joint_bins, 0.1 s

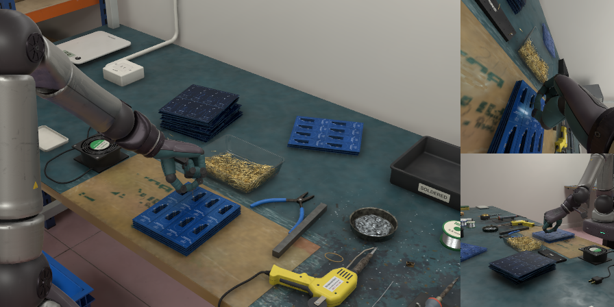R joints -32 20 -8 115 -68 40 75, 508 59 38, 0 -46 -89, 99 -10 5, 0, tips 18 41 107, 19 51 109, 6 45 62, -10 43 56, -22 42 51. Torso joints 474. Base. Camera -263 -746 821, 63 57 -53, 67 -74 -1

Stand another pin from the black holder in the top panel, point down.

128 128 128 128 127 128 129 0 128 128 128 128 128 128 128 128 128 128 128 128 128 128 128 128 128 128 128
